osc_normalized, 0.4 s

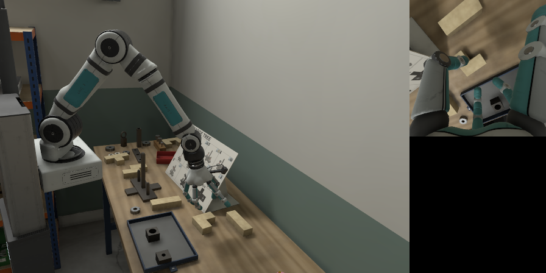R 476 -324 142, 20 -15 -97, -97 9 -21, 67, tips 0 -42 146, 113 -37 129, 24 33 146, -24 33 146, -113 -37 129. Base. Camera -177 -1129 797, 58 73 -35, 80 -60 7

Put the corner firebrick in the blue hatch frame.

[0.030, 0.018, -0.424, 0.206, 0.261, 0.001, 0.16, 0.000, 0.000, 0.000, 0.000, 0.000, 0.000, 0.000, 0.000, 0.000, 0.000, 0.000, 0.000, 0.000, 0.000, 0.000, 0.000, 0.000, 0.000]
